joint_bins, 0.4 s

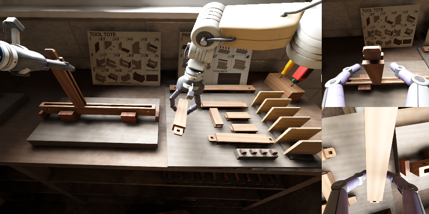R joints 114 12 -114 72 -71 33 84, 466 -146 116, -5 15 -99, 38 92 12, 31, tips 0 -22 145, 0 26 146. L joints 129 46 -106 114 -63 -17 -123, 547 263 284, 78 -11 -61, -16 -99 -2, 66, tips 0 41 146, 0 -41 146. Torso joints 449. Base. Head -8 44. Camera 108 -10 502, 70 -10 -70, -14 -99 0

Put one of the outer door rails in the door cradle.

115 126 132 83 131 210 171 33 128 128 128 128 128 128 150 148 137 159 128 155 128 137 128 127 129 128 130 128 128 128 128 128 128 128
